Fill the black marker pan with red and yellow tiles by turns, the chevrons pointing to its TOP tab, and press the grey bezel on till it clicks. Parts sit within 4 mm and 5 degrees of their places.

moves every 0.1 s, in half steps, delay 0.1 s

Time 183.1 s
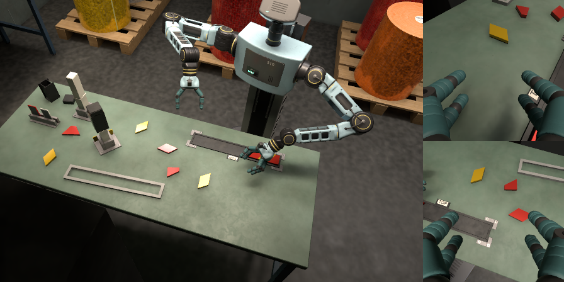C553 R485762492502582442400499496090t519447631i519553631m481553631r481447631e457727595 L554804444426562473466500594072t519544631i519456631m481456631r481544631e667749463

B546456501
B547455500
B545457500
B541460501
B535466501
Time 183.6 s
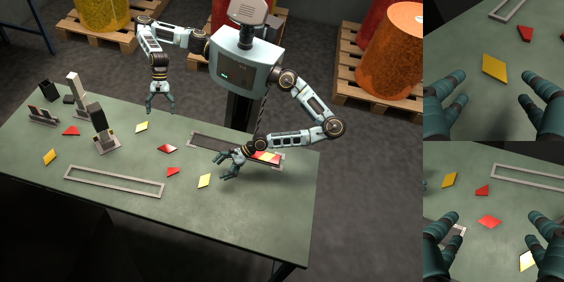C553 R453762484503582443400500496090t519447631i519553631m481553631r481447631e426727587 L522804435427563473466500594072t519544631i519456631m481456631r481544631e636749456

B528473500
B518482500
B508492500
hold
hold
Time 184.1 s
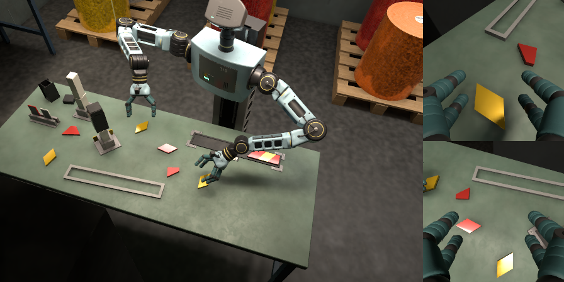C553 R436762480503582443400500495090t519447631i519553631m481553631r481447631e409727583 L505804431427563473466500594072t519544631i519456631m481456631r481544631e620749452

hold
hold
hold
R499500502
hold
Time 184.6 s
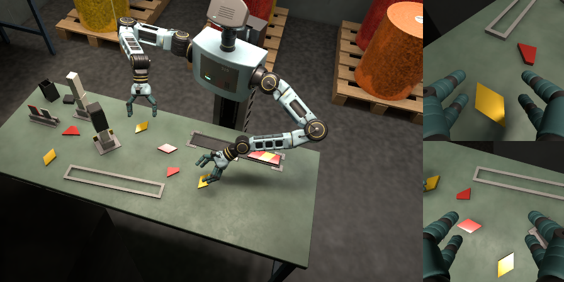C553 R436762480503582443400500495090t519447631i519553631m481553631r481447631e409727583 L506804431427563473466500594072t519544631i519456631m481456631r481544631e620749452

hold
hold
hold
R499480502500506500500
R499456502500512500500
R497424503500522500500
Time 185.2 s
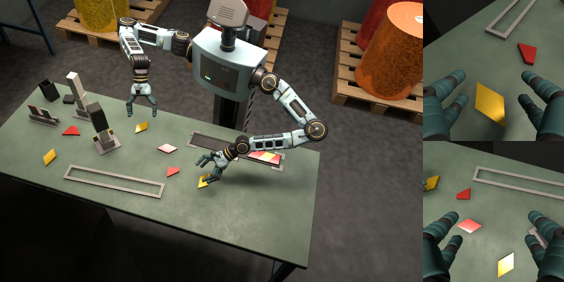C553 R436762480502582443400500496090t519447631i519553631m481553631r481447631e409727583 L506804431427563473466500594072t519544631i519456631m481456631r481544631e620749452

R491402503500530500500
R475388505500538500500
R458384508500544500500
R436394512500548500500
R413410517500550500500
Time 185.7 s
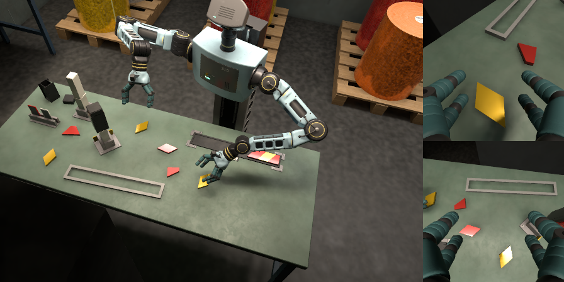C553 R433743480490582443401500517090t519447631i519553631m481553631r481447631e409722578 L506804431427563473466500594072t519544631i519456631m481456631r481544631e620749452

R391436521500550500500
R375458524499548502500
R365476525499544502500e504500516
R360488526499542502500
R358496527501542503500
